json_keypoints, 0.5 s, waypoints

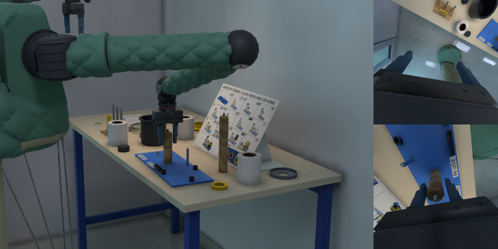R 572 -125 100, 0 0 -100, -93 35 0, 46. L 485 421 485, 0 0 -100, 0 -100 0, 110. Base. Camera -720 -1828 697, 61 75 -24, 78 -63 0
{"right": {"points": [571.8, -125.7, 220.2, 602.6, -137.0, 100.1, 541.0, -113.6, 100.2]}, "left": {"points": [485.5, 420.9, 605.4, 485.2, 355.8, 485.4, 485.2, 485.8, 485.4]}, "base": [0.0, 0.0, 0.000]}

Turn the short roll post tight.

{"right": {"points": [573.0, -125.5, 220.6, 582.2, -128.8, 100.6, 563.4, -121.7, 100.6]}, "left": {"points": [485.5, 421.1, 605.3, 485.2, 355.9, 485.4, 485.2, 485.9, 485.2]}, "base": [0.0, -0.2, 0.000]}
